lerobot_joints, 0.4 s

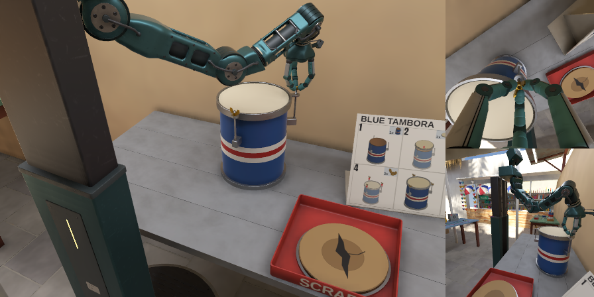R joints 42 53 66 39 -103 120, 543 -323 338, 0 0 -100, -84 -54 0, 10, tips 0 -14 152, 12 7 152, -10 6 152. Torso joints 714. Base. Camera -540 -638 831, 73 41 -55, 46 -88 -4
{"j1.pos": 41.7, "j2.pos": 53.3, "j3.pos": 65.7, "j4.pos": 39.1, "j5.pos": -102.7, "j6.pos": 120.3, "grip.pos": 6, "thumb_x.pos": 0.0, "thumb_y.pos": -14.2, "thumb_z.pos": 152.4, "index_x.pos": 11.6, "index_y.pos": 6.7, "index_z.pos": 152.0, "middle_x.pos": -10.1, "middle_y.pos": 5.8, "middle_z.pos": 152.2, "t1.pos": 714.0, "forward.pos": 0.0, "left.pos": 0.0, "turn_left.pos": 0.0}

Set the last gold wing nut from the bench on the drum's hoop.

{"j1.pos": 41.7, "j2.pos": 53.2, "j3.pos": 65.4, "j4.pos": 39.1, "j5.pos": -102.3, "j6.pos": 120.0, "grip.pos": 0, "thumb_x.pos": 0.5, "thumb_y.pos": -4.7, "thumb_z.pos": 147.9, "index_x.pos": 5.6, "index_y.pos": -1.3, "index_z.pos": 147.9, "middle_x.pos": -9.3, "middle_y.pos": 0.9, "middle_z.pos": 149.9, "t1.pos": 714.0, "forward.pos": 0.0, "left.pos": 0.0, "turn_left.pos": 0.0}
